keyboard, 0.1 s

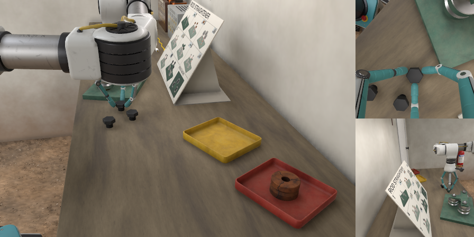R -176 439 956, 0 100 0, 88 0 47, 33, tips 0 -23 198, 20 11 198, -19 11 198. Base. Camera 465, 0 46 89, 100 0 0

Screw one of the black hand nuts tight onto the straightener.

> z7 index -1 -1 0
